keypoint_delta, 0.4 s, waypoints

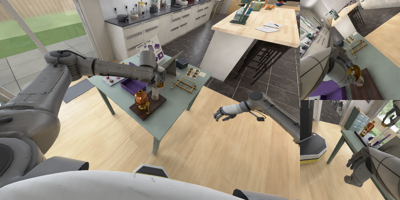R 504 642 343, 0 100 0, -98 0 18, 28, tips 15 28 134, 26 73 135, 7 73 135, -11 43 71. L 66 461 528, 0 100 0, -62 0 -78, 28, tips 15 -28 134, 26 -72 135, 7 -72 135, -11 -47 60. Base. Camera 734, 0 78 63, 100 0 0

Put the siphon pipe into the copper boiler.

R500500500496501501505501500t500500501i500500500m500500500r500500500 L500500500509500512491500489t499479494i498510497m500510497r500501500 B517416583
